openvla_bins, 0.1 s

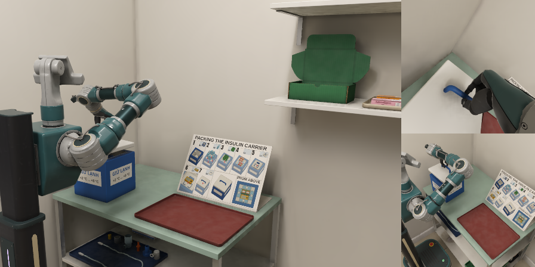R -456 2 1703, -1 97 23, 48 -19 86, 3, tips 15 33 124, 16 58 126, 7 45 63, -11 43 56, -22 42 50. Base. Camera 677, 2 -98 -22

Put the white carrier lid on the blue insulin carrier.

127 129 128 128 128 128 0 128 128 128 128 128 128 128 128 128 128 128 128 128 128 128 128 128 128
